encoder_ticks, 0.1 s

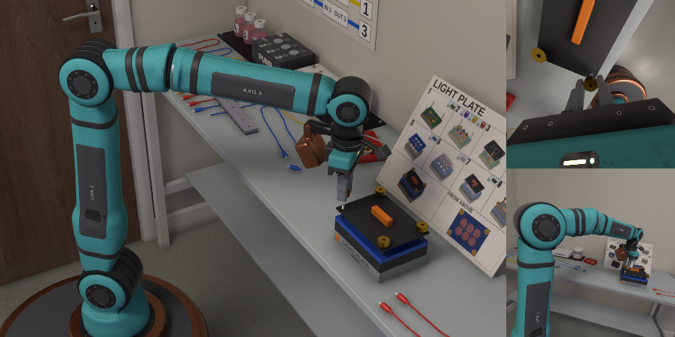R joints 33 -1 98 0 83 -168, 550 -324 139, 0 0 -100, -71 -70 0, 23. Base. Camera -118 -1504 1110, 30 77 -56, 93 -37 -2
2428,2036,3162,2047,2993,138,23,0,0,2048

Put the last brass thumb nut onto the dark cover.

2430,2036,3172,2047,2983,138,0,0,0,2048
